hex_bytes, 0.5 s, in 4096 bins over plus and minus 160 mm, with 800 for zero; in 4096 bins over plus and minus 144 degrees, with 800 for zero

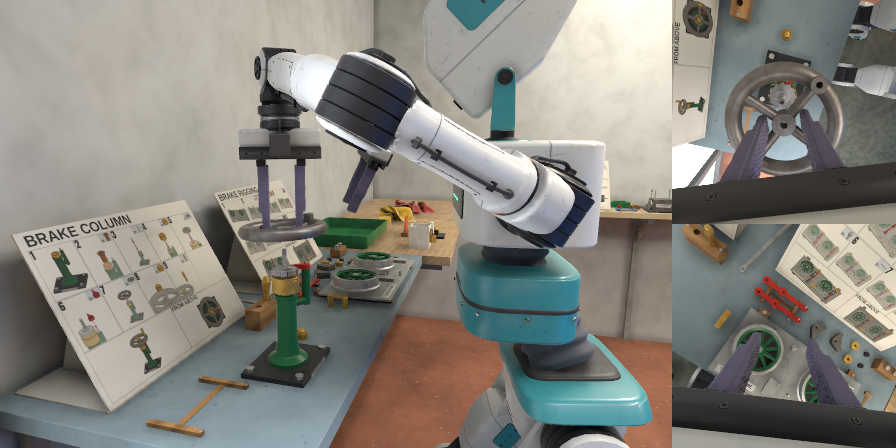R 36 160 1183, -41 91 11, -14 -18 97, 60. L -90 147 760, 0 100 0, 100 0 9, 42. Camera 1219, 0 18 98, 100 1 0

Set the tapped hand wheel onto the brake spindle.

8008008008008008008738B180784F81A81C807BF0
